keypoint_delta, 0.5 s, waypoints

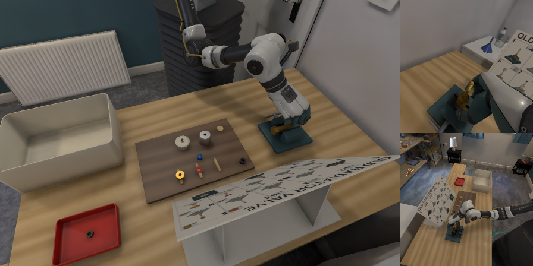R 289 480 439, 29 94 18, 60 -3 -80, 31, tips 15 15 124, 15 78 125, 7 44 74, -10 40 66, -21 39 59. Base. Camera 584, -1 79 61, 100 1 0

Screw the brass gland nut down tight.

R494501520536499461489499465t500508500i500491500m500500500r499500500l500500500 B500499500
